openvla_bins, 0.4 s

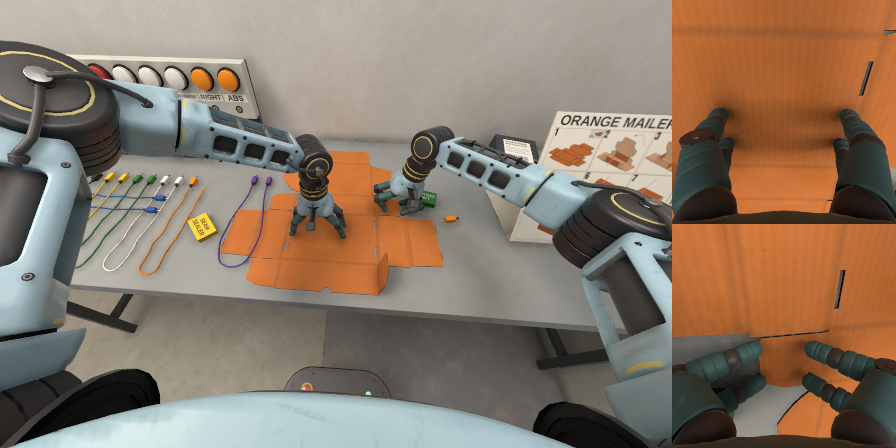R 160 -43 659, -20 58 79, -98 -18 -12, 36, tips 19 -27 111, 19 26 111, -19 26 111, -19 -26 110. L -47 10 602, 0 60 80, -100 -5 4, 112, tips 18 66 131, 19 -66 131, -19 -66 131, -19 66 131. Base. Head 4 53. Camera 501, 0 -60 -80

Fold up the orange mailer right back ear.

127 123 122 128 128 128 82 128 129 127 128 128 128 128 128 128 128 128 128 128 128 128 128 128 128 231 128 128 128 128 128 128 128 128 128 128 128 128 128 128 128 128 128
